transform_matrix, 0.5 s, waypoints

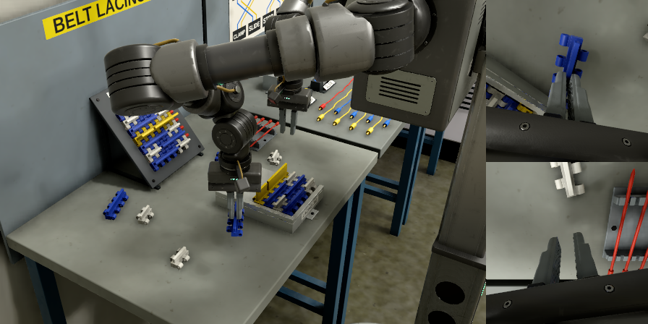R 418 -145 67, 0 0 -100, 97 22 0, 18. L 338 255 70, 0 -1 -100, 87 49 0, 5. Base. Camera -181 1057 815, 44 -71 -54, -85 -53 0
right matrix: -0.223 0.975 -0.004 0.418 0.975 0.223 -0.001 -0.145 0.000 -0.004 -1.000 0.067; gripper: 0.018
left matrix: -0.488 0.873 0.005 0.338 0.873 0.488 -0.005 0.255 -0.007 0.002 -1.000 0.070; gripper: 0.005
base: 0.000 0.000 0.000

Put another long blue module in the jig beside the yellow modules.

right matrix: -0.223 0.975 -0.004 0.419 0.975 0.223 0.001 -0.145 0.002 -0.004 -1.000 0.067
left matrix: -0.108 0.994 0.000 0.358 0.994 0.108 -0.002 0.145 -0.002 0.000 -1.000 0.111; gripper: 0.000
